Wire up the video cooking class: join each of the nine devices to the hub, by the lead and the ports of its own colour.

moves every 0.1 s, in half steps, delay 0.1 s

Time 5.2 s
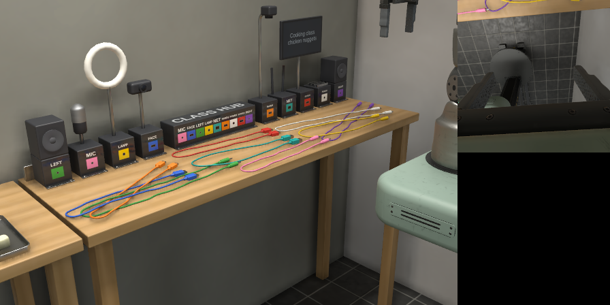C521 R612554600500600500576500565110e618472513

hold
B500500505
B500500519
B500500537
B500500551
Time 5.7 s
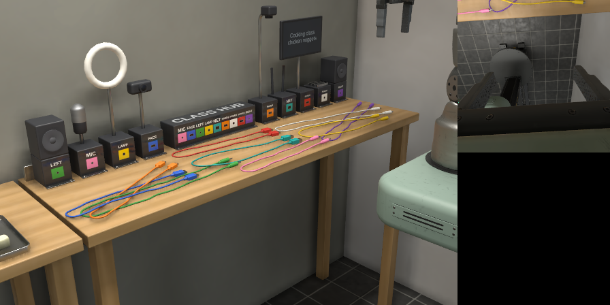C521 R608554599500600500573500568110e618472513

B499500560
B499500563
B500500559
B500500549
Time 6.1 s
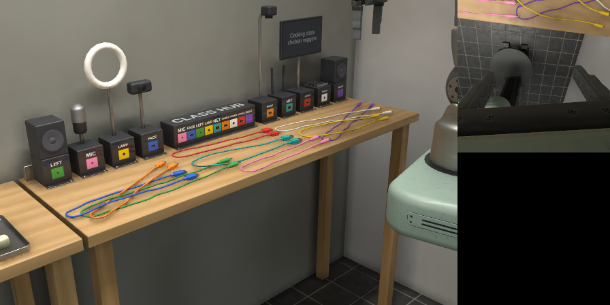C521 R588554594500600500560500580110e613472510

B500500534
B500500516
hold
hold
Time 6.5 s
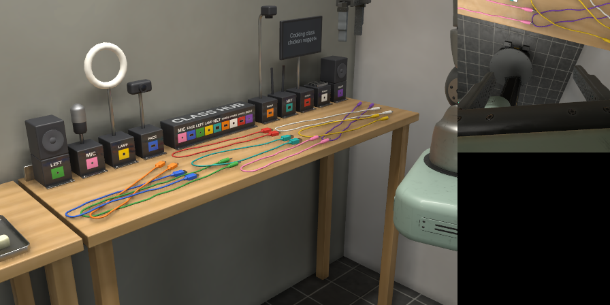C521 R579554590500600500553500585110e611472509

hold
hold
R487508495502508502496
R472518490503516503487
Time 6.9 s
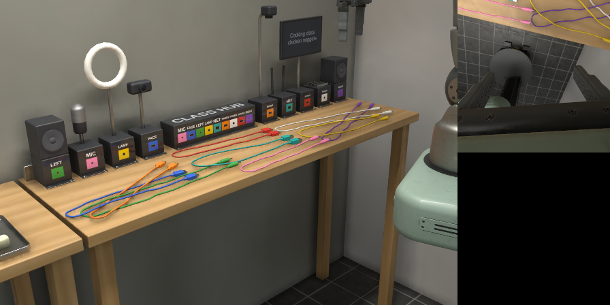C521 R579554590500600500554500584110e611472509

R454530484503524505500
R443538481505532507491
R437540480506534508500
R437540478507536506492
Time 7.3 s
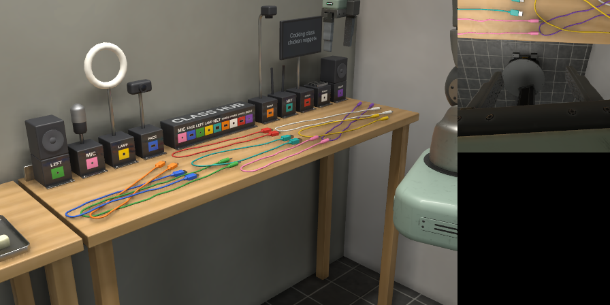C521 R568561586496600504570500572088e610472508

R437542478507536506500
R437542478507536506491
R437540480509534506500
R437540478509534504491
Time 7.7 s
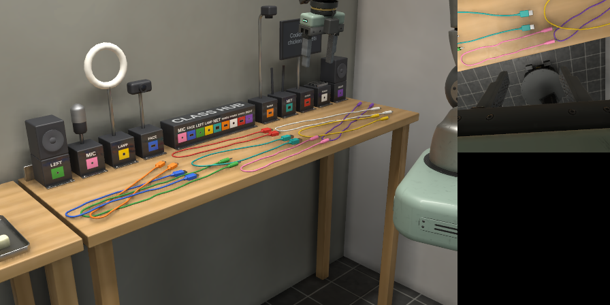C521 R555571581494599511586500550071e606472509

R437542478509536504500
R437542480509536504491
R437540480509536504500
R437540478510536502492
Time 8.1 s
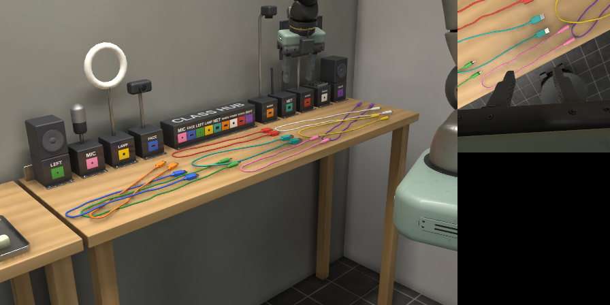C521 R541580576495598519597500526053e599474511

R437540478508536502500
R437540480508536502491
R437542480510536500500
R437542478511536498491
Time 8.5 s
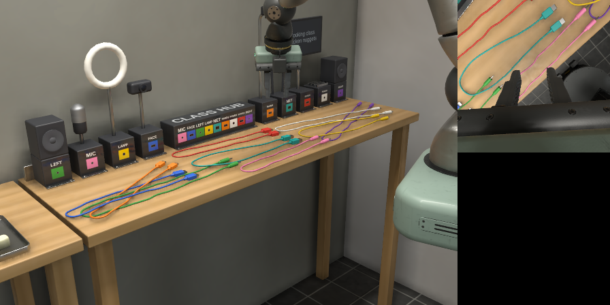C521 R527589571500597526600500499036e587478512

R437540478511536498500
R437540480510536500491
R437542480508536500500
R437542478509536498492
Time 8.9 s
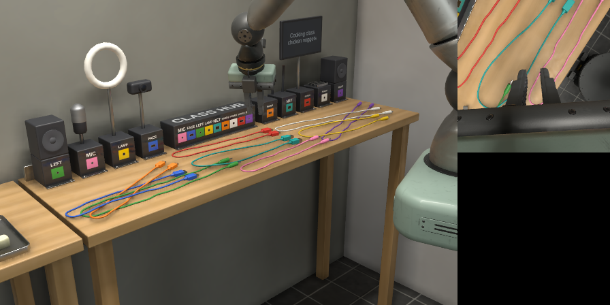C521 R513598566509594532596500471018e570485510

R437542478509534496500
R439540478509534496497
R447542482507536495500
R453544483507536495495
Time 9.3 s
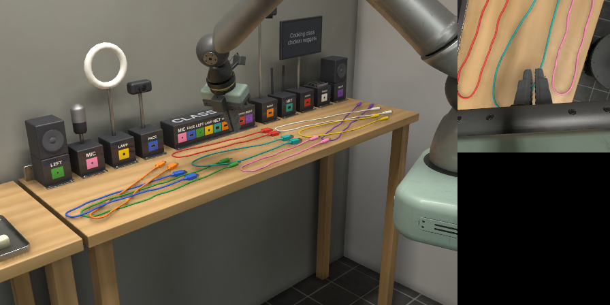C521 R500607561521592534585500447004e553498507

R469544491507534495500
R485542495507530495500
R494532499505522495500
R498520500503514497500
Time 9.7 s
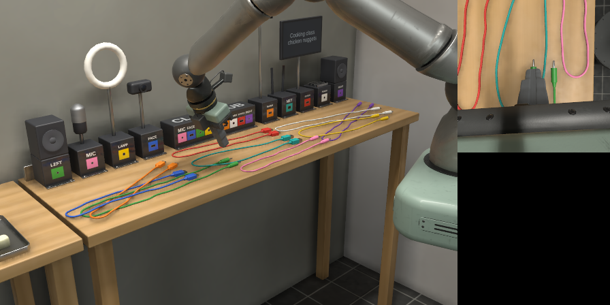C521 R494616559533589532569500428000e541512505

R500510500500508500500
hold
R502500500500500500500
R502500500
hold
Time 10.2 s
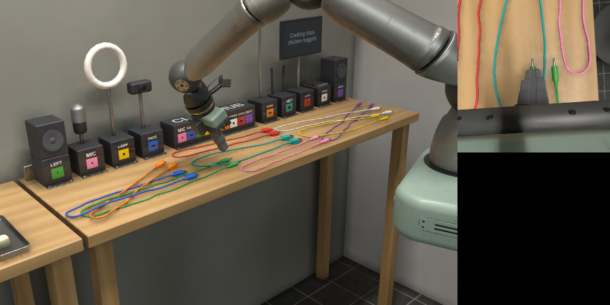C521 R494618559535588531565500424000e539515506

hold
R492516498500500500516
R489530495
R494532499
R502524502
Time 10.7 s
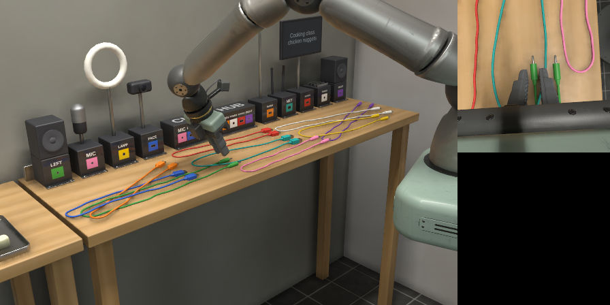C521 R493622559536588531565500424016e537518506

R505520505
R505518505
hold
hold
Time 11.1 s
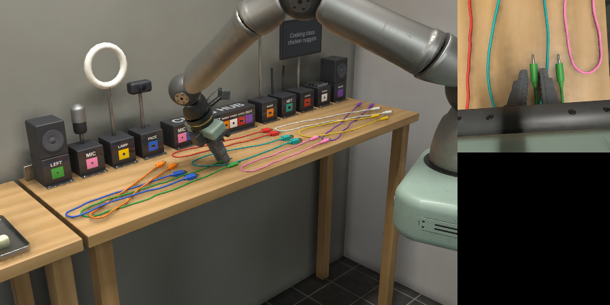C521 R493626560535588531565500424016e536520506

R502504502500502500484
hold
hold
R502504500
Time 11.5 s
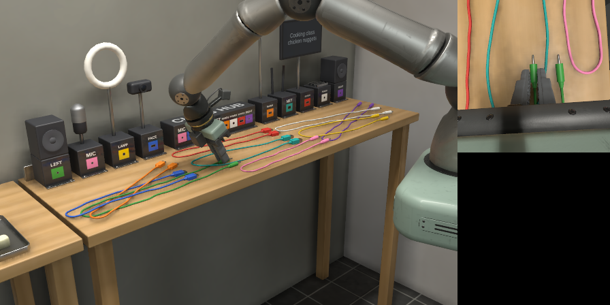C521 R493626560536588530565500424009e536520507

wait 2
R502480502500494500500
R501458504500486500500
R499446512500476500500
R497452522500468498500
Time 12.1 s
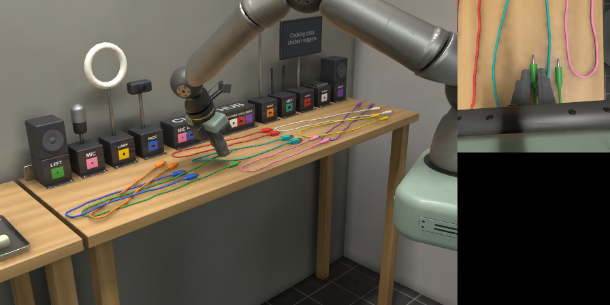C521 R494620560533588533570500429009e538517506

R496456526500464500500
R496462526500464500500e528462510
R496470526500464500500
R496480526500462500500
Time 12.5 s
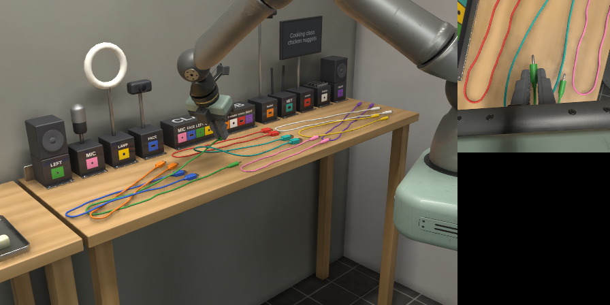C521 R493611566523588541587500450009e544508507

R497488522500462500500
R498494520500464500500
R496500520500464500500
R496500520500462500500
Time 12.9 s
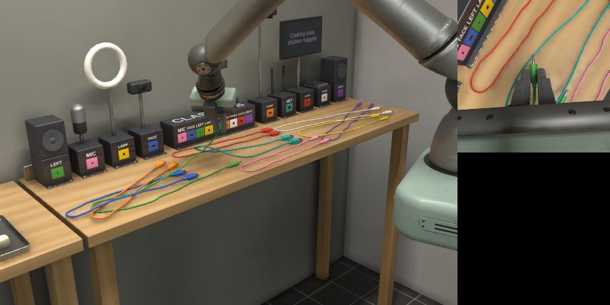C521 R492609571511588545597500477009e548503508

R496500520500462500500
R496500520500464502500
R496500520500464502500
R496500520500462500500
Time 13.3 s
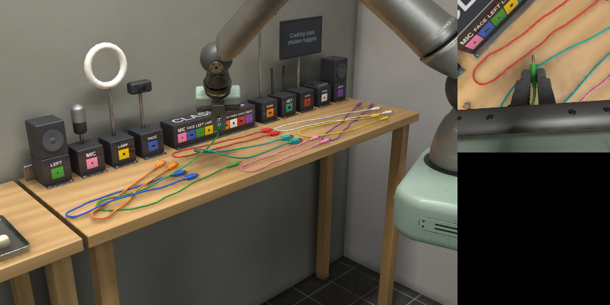C521 R491609576496588546600500508009e553499513

R495500523500462500500
R494504525500464500500
R491508533500464500500
R485512538498462500500
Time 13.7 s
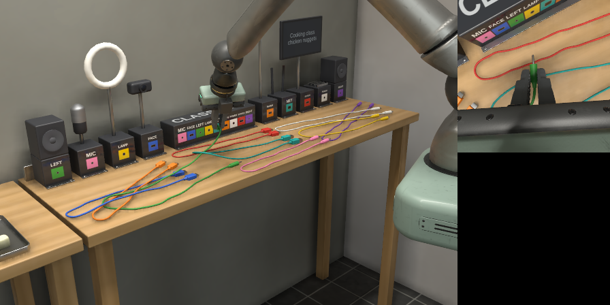C521 R489610580485588544594500533009e556498517

R484516544498462500500
R482518543500464500500
R483526539500468500500
R484532535500474500500
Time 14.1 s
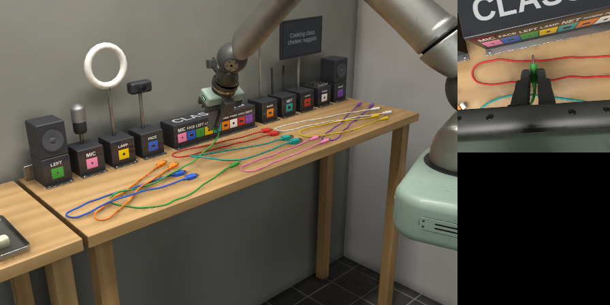C521 R485613589474589538582500558009e559501530

R486532526500484502500
R489528514
R495516505500498500500
hold
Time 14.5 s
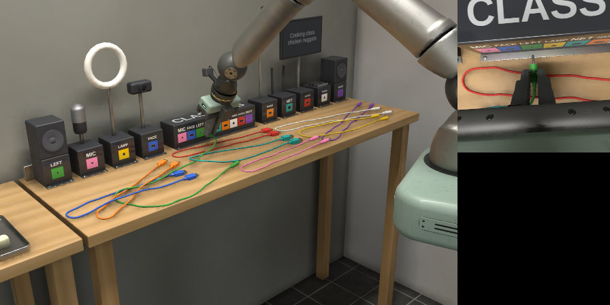C521 R483620594470589535576500565009e559508539

R500500500
hold
hold
hold
R497498505
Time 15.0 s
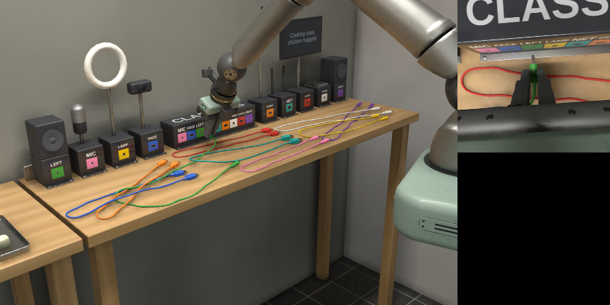C521 R482620594470589535575500566009e559508540

R493498511502498500500
R491500512
R492500510500500500500
R492500510
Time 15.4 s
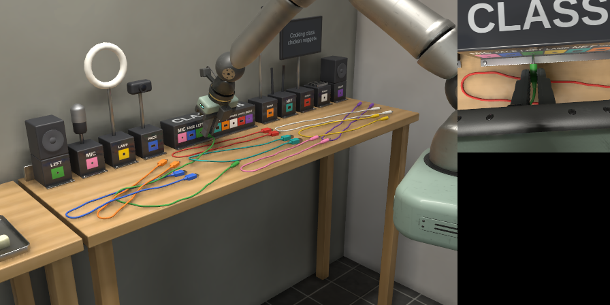C521 R481620596469588535575500566009e559509541

R491500512
R488500516
R485500519502500502500
R485500521503500503500
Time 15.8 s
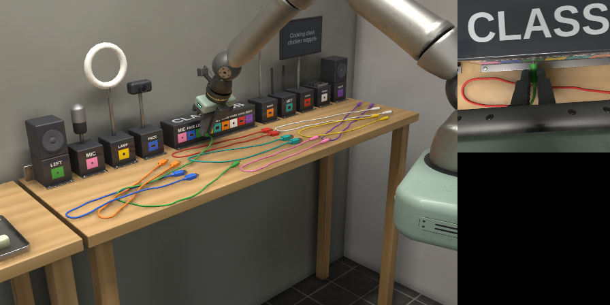C521 R479620598470589534575500566009e559512543

R482498525
R483498523505500505500
hold
hold
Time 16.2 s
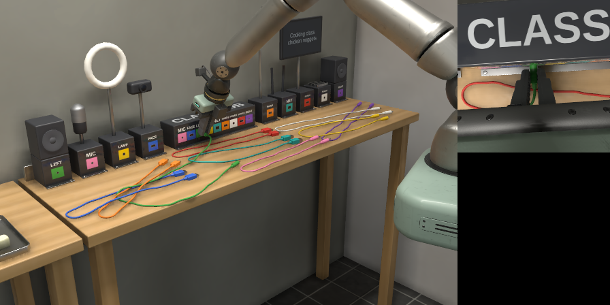C521 R478620599470589534575500566009e558513544

R493498511
R496498507503500503500
R497498503
R500498500
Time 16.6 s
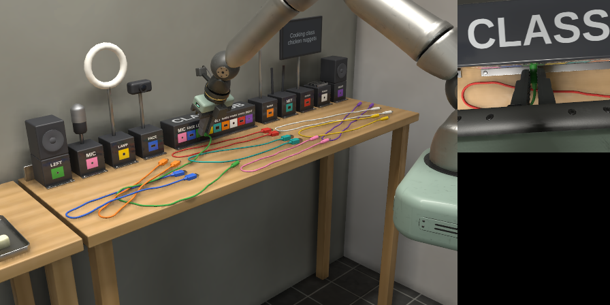C521 R478620599470589534575500566009e558513544

hold
hold
R500498500500500500510
R500498500500500500506
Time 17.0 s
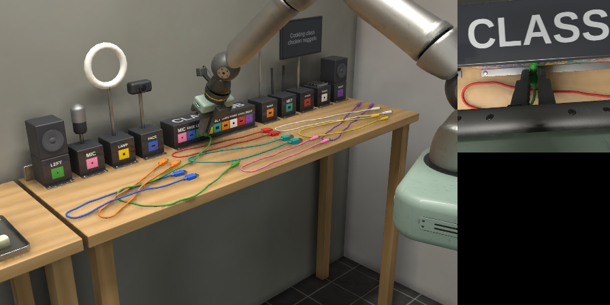C521 R478620599469589535575500566009e558512543

hold
hold
R502498498
R508482492
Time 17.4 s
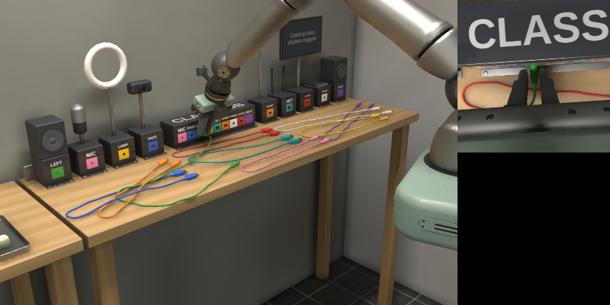C521 R478620599469589535575500566015e558512543

R512464482500502500503
R514464472500514500500e506464464
R516474467502528500500e490470446
R516484465504534501500e478476434
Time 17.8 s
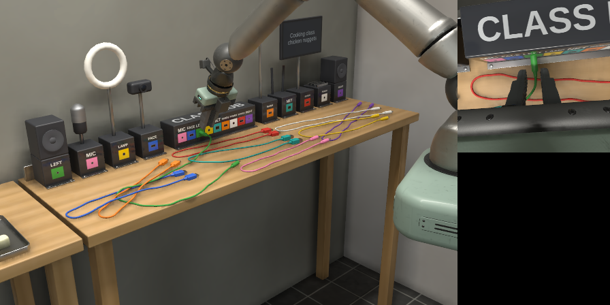C521 R481614595472588537580500560018e560507539

R516488465504536501500
R514492464502536500500
R512496464504536501500
R515498462504538501500
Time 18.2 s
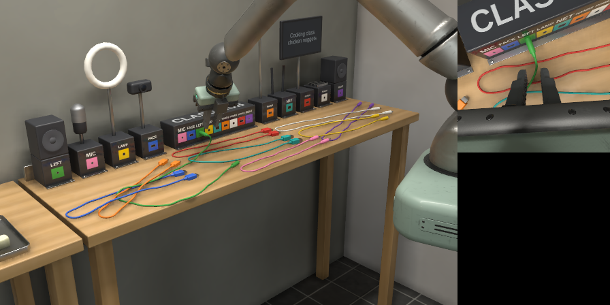C521 R485611587482587546593500537018e555502525

R515498462504538501500
R516500465504536501500
R515502462504536501500
R515500462504536499500
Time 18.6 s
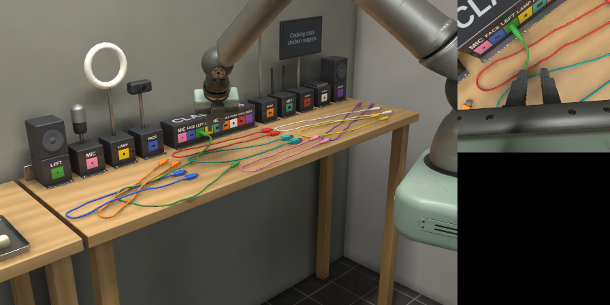C521 R488611579495586551600500509018e550502512

R515500462502536498500
R515502462502536498500
R515500462504536499500
R513500462504536499500
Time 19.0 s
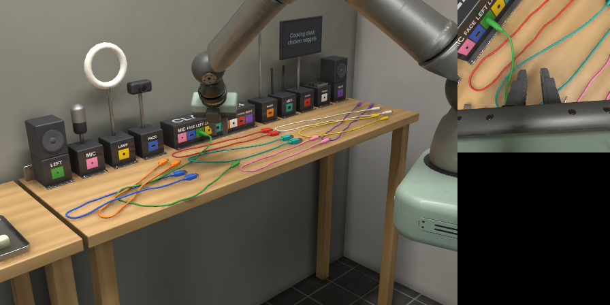C521 R492611570510584553598500482018e547504504

R515500462502536498500
R515504462502536498500
R514506464502536498500
R514512464502536498500
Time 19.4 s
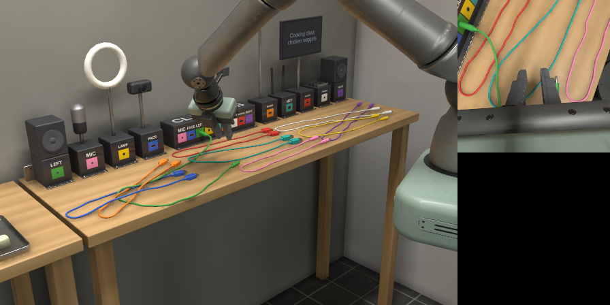C521 R495611562525583550590500456018e544507498

R516518467503536497500
R514524466503534497500
R511526470502532498500
R509518477502524498500
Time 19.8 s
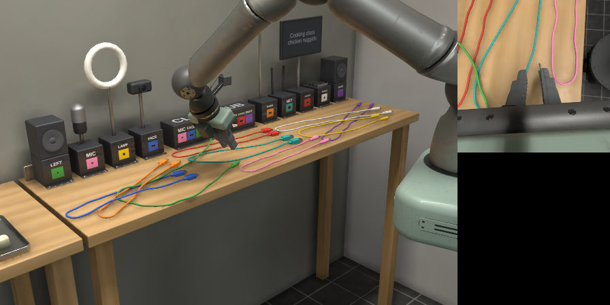C521 R498616554539581543575500433018e540512496

R505512485500514498500
R504506493500506500500
hold
hold
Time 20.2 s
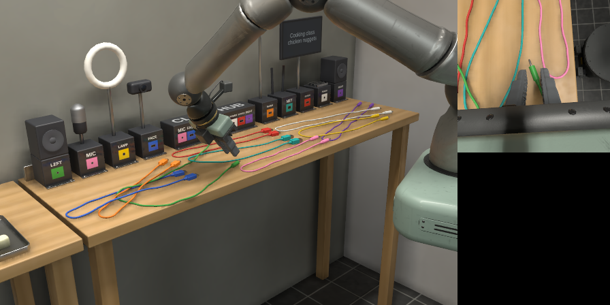C521 R499618552543581540568500426018e538515495

hold
R500504502500494500500
R502510502500486500500
R503516503500478500500e504490499
R503518505500472500500
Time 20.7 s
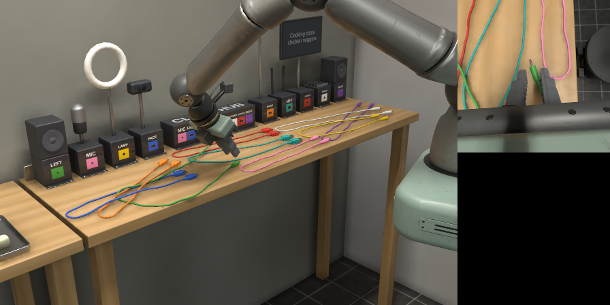C521 R499619552541581542571500430018e538515494

R505520505500472500500
R503522503500476500500
R502522502500484500500
R500522500
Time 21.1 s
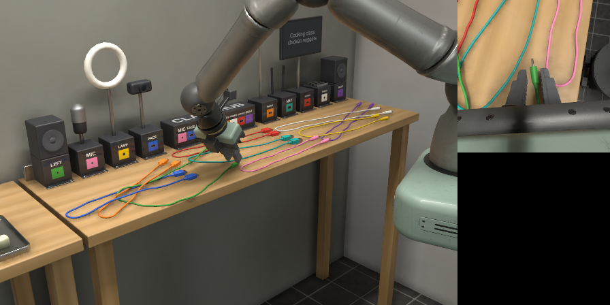C521 R500623553532581549584500445018e539513493

R500514500
hold
hold
R500500500500500500481
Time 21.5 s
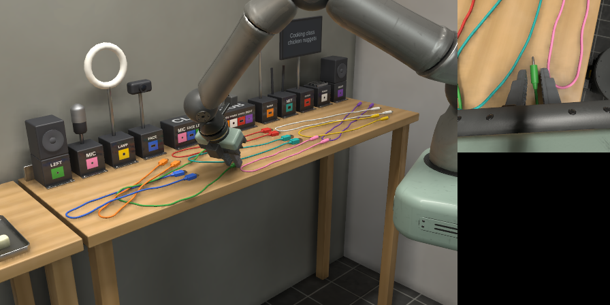C521 R500626553531581550585500448018e538514493

hold
hold
hold
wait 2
R500476498500496502500
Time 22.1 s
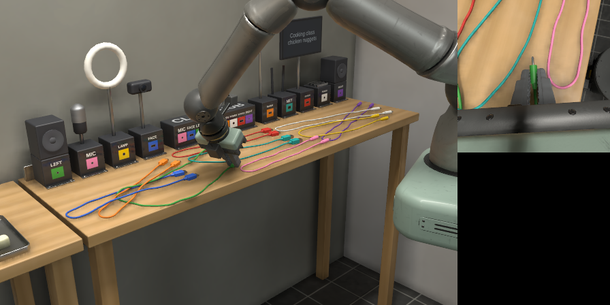C521 R500626553531581550585500448009e538514493

R499450496501492504500
R497422485505490507500
R492408472505488507500
R490400463505486507500
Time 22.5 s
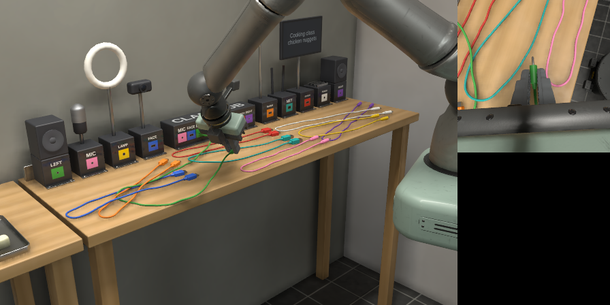C521 R499611550523581554589505455009e547503488

R484402462506482508500
R460422460506478512500
R433448460507474516500
R416474465506470518500
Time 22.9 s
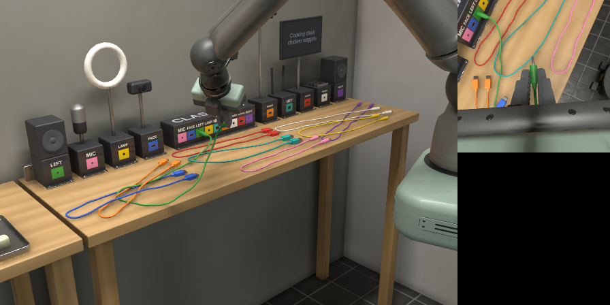C521 R493595542509580559594514467009e556494484

R407492467506468520500
R404500470503468521500
R404502470503468521500
R407500469501466521500e487516495
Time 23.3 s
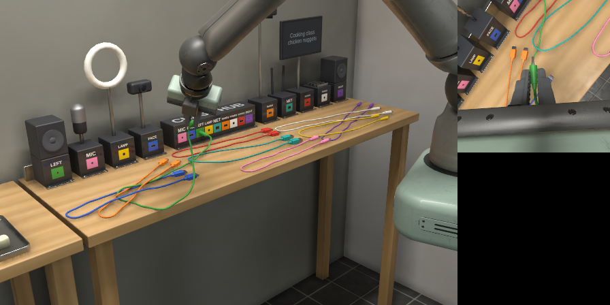C521 R471593534480577561595530494009e554496478

R405500468500466520500e484516498
R404500470500468520500e480520498
R405500468497468522500
R406502471495468521500
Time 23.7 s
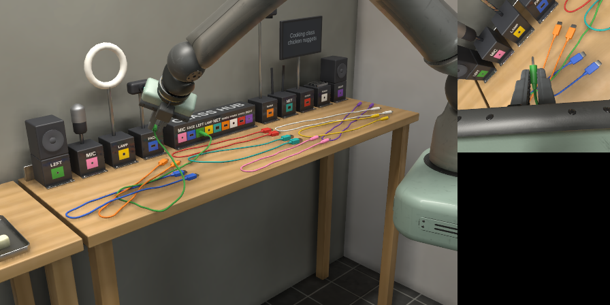C521 R452593527457573553590542514009e551499478

R404500470495468521500
R404502470494468519500
R406504473494468519500
R406512481492468519500
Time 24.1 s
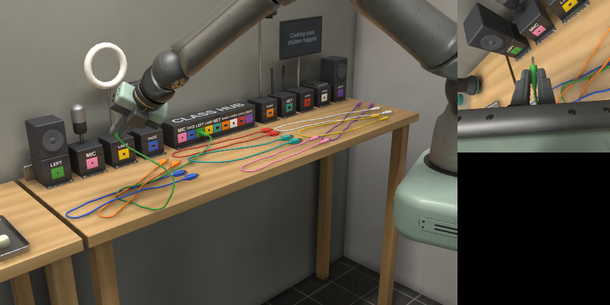C521 R429593519434566535575557533009e544507482

R407528487492470519500
R419546506493476515500
R433562516493480511500
R443568526494484509500
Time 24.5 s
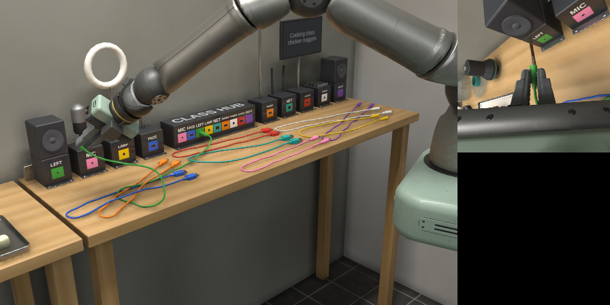C521 R413600518423561520563566542009e536517490

R447570527494486507500
R457564525494490507500
R468556525494492507500
R479544520497494503500
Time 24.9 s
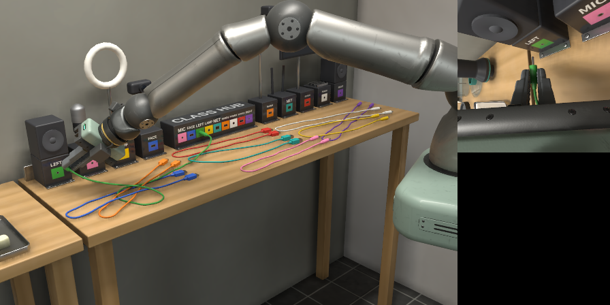C521 R402615522419557510555571545009e529535505

R490532518500496502500
R496516507
hold
hold
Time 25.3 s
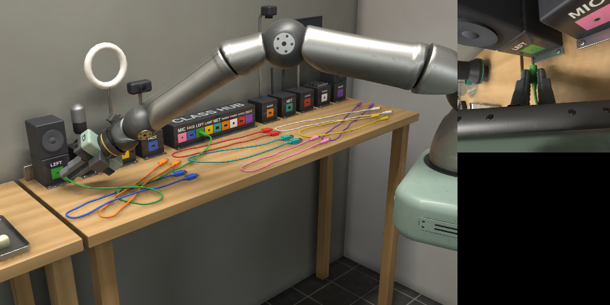C521 R400620525417556507553572546009e528545512

R500500500
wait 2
R495502503498498500500
R492502508
R491502514
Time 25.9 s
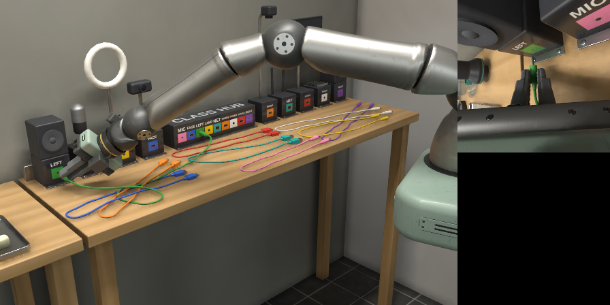C521 R400620525418556506552572546009e528546514

R492498510
R492500510
R491500514e501528521
R485500521502502502500e502534519
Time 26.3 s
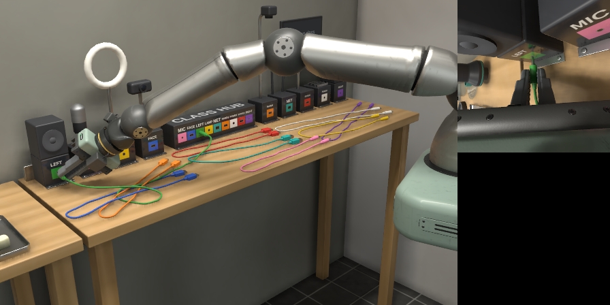C521 R398621527418557505553572546009e529552521

R481498529e498536510
R484500525502502502500e499534506
R486500528503504503500e496530499
R486500528e495524497
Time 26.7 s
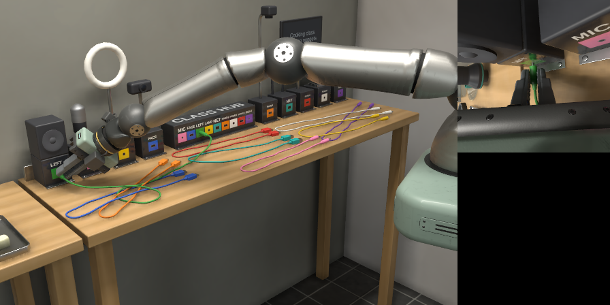C521 R397621529418557505552572546009e529556523

Re497520497
hold
hold
hold
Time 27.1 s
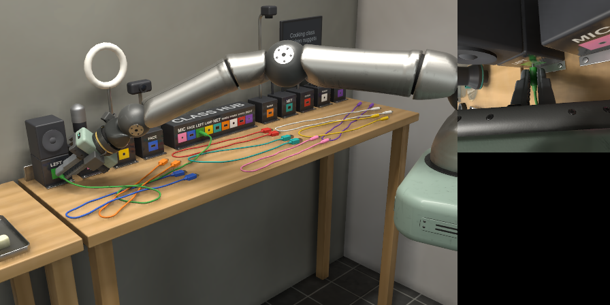C521 R396621529418557505552572546009e529557523

R491500521500502500500
R493500515497496497500
R498500508495492497500
R501498504493490494500
